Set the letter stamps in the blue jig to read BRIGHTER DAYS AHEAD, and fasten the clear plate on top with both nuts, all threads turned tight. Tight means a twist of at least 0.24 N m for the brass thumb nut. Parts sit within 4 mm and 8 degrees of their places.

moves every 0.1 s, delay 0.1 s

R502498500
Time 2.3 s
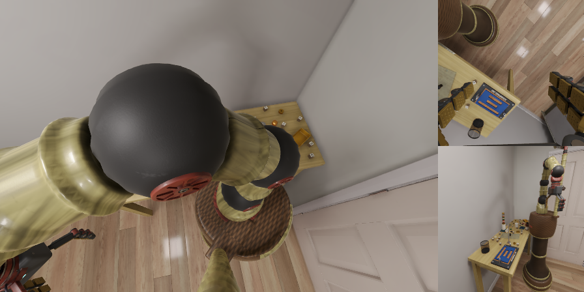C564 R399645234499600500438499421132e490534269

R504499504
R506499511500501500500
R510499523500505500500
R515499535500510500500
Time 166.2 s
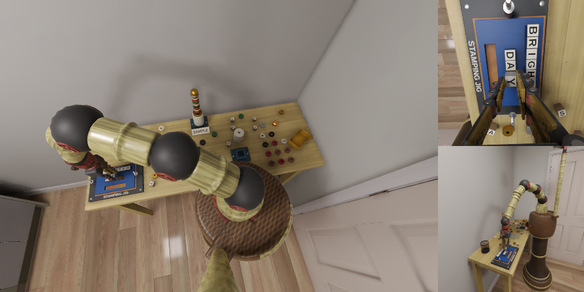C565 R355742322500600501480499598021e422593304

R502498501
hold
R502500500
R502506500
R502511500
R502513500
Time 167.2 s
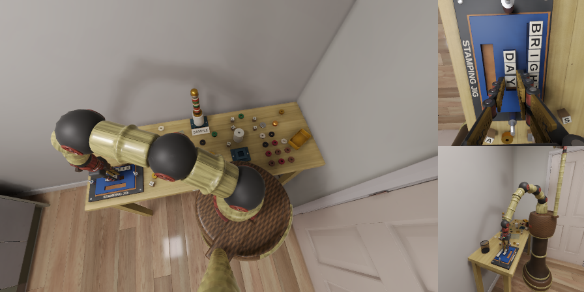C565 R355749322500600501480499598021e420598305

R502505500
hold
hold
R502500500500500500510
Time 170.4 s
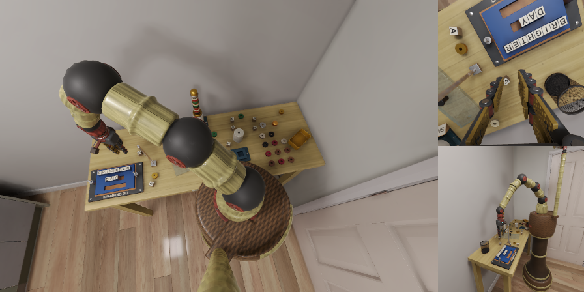C565 R372723351499600500402499518029e436575319

R513513518500480500500
R512516516500480500500
R511519514500481500500
R509520513500481500500
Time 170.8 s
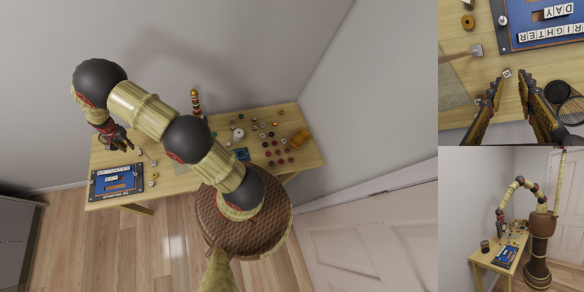C565 R376730358499600500401499489029e436579324

R507521510500480500500
R506523507500480500500
R504522505501483501500
R504522502501486501500
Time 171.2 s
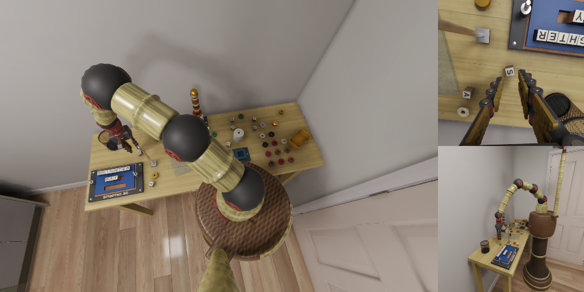C565 R378739362500600499407500462029e435586328

R503519501500491501500
R502515500500496500500
R501507501
R502502500
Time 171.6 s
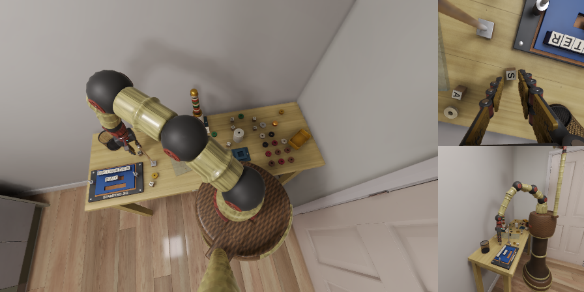C565 R379748362500600500412500452029e433593330

hold
hold
R501503499
R501510499500499500500
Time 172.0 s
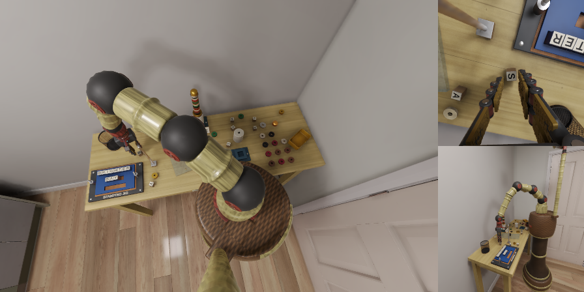C565 R379748362499600500412500452029e432593331

R501514499
R501513500
R502510500
R503507500
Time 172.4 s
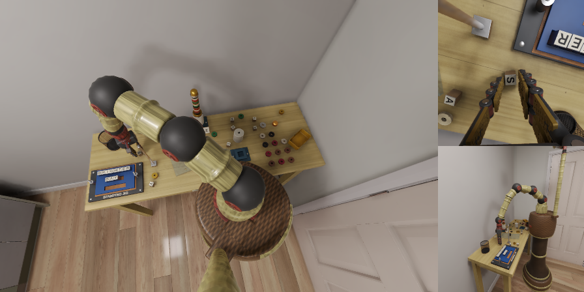C565 R379754362500600500412500452029e431598331

R502503500
hold
hold
R501498500500499501485
hold
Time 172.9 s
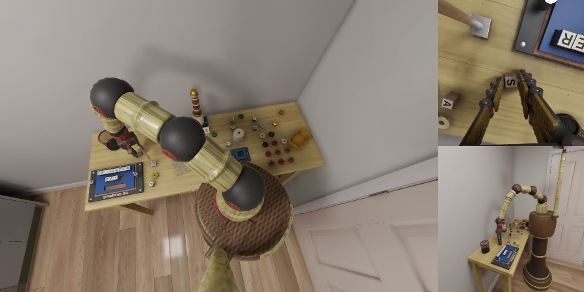C565 R379755362500600500412500452029e431599331

R502498500500500500500
hold
hold
hold
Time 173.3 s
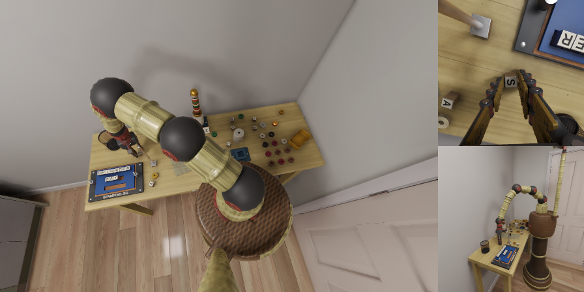C565 R379755362500600500413500451026e431599331

hold
hold
hold
hold
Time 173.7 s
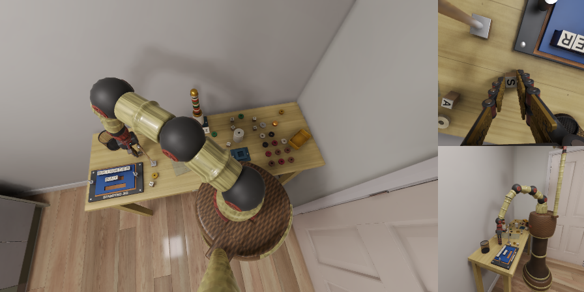C565 R379755362500600500413500451022e431599331

hold
hold
R502491500
R502484500500501500500
R501474500500506500500
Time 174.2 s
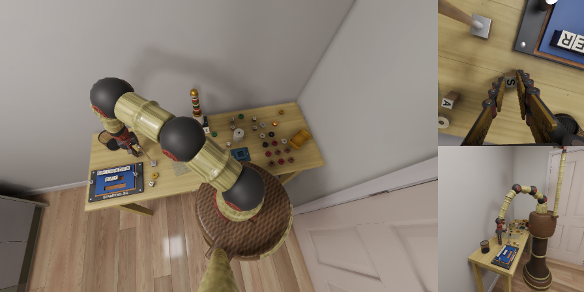C565 R379754362499600500413499451021e432597331

R502470499500512500500
R500468498500517500500
R500471497500519500500
R499473496500519500500
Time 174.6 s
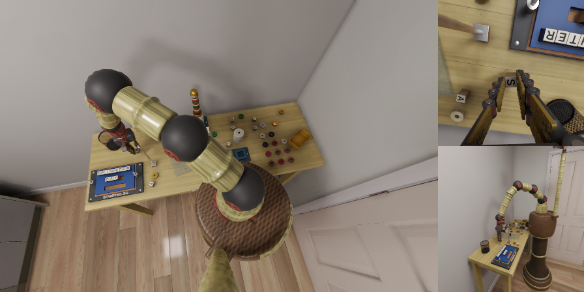C565 R379744361499600500406499465021e434590329

R499474494500519500500
R499474491499520500500
R498475489500520500500
R496476487500519500500
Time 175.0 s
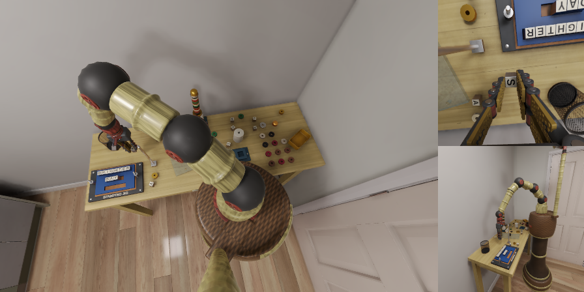C565 R378732358499600500400499496021e437580325

R496479485500519500500
R494481483500519500500
R493483482500519500500
R493485480500520500500
